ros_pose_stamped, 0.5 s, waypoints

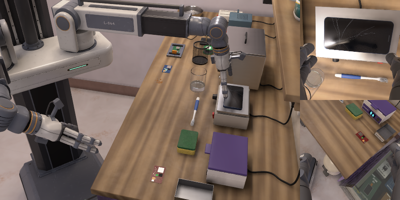R 566 -10 203, 7 77 -64, 96 12 24, 126, tips 0 -75 146, 12 74 147, -12 74 147. L 506 602 138, 12 23 -97, 72 -69 -8, 120, tips 0 71 146, 12 -67 147, -12 -65 147. Camera 1246 -174 852, -69 39 -61, 51 86 -1
right_pose: {position: {x: 0.5661, y: -0.0099, z: 0.2026}, orientation: {x: -0.562, y: -0.709, z: -0.355, w: 0.235}}
right_gripper: {position: 0.1261}
right_thumb: {thumb_x: 0.0000, thumb_y: -0.0749, thumb_z: 0.1456}
right_index: {index_x: 0.0115, index_y: 0.0736, index_z: 0.1467}
right_middle: {middle_x: -0.0115, middle_y: 0.0736, middle_z: 0.1467}
left_pose: {position: {x: 0.5056, y: 0.6016, z: 0.1380}, orientation: {x: -0.914, y: -0.384, z: -0.100, w: 0.085}}
left_gripper: {position: 0.1196}
left_thumb: {thumb_x: 0.0000, thumb_y: 0.0708, thumb_z: 0.1456}
left_index: {index_x: 0.0115, index_y: -0.0666, index_z: 0.1465}
left_middle: {middle_x: -0.0115, middle_y: -0.0653, middle_z: 0.1469}

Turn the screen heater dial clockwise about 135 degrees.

right_pose: {position: {x: 0.5661, y: -0.0099, z: 0.2027}, orientation: {x: -0.562, y: -0.709, z: -0.356, w: 0.235}}
left_pose: {position: {x: 0.4770, y: 0.5851, z: 0.1262}, orientation: {x: -0.901, y: -0.382, z: -0.142, w: 0.152}}
left_gripper: {position: 0.0829}
left_thumb: {thumb_x: 0.0000, thumb_y: 0.0556, thumb_z: 0.1458}
left_index: {index_x: 0.0115, index_y: -0.0426, index_z: 0.1465}
left_middle: {middle_x: -0.0115, middle_y: -0.0434, middle_z: 0.1468}
